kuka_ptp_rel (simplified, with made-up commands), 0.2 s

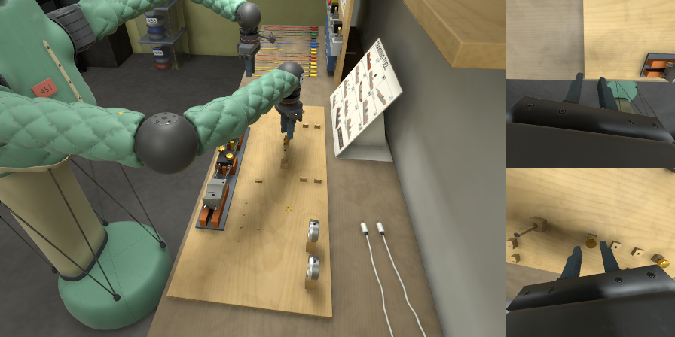R joints 89 10 -97 79 -90 82 -141, 829 158 74, 0 0 -100, -52 86 0, 34. L joints 104 72 -105 117 92 -86 -147, 661 426 163, 0 0 -100, -20 -98 0, 28. Torso joints 681. Base. Camera 866 -743 720, -13 73 -67, 99 15 -3

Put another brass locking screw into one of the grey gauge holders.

R: PTP_REL {A1 -0.31, A2 0.08, A3 -0.18, A4 -0.06, A5 -0.24, A6 -0.30, A7 -0.10}
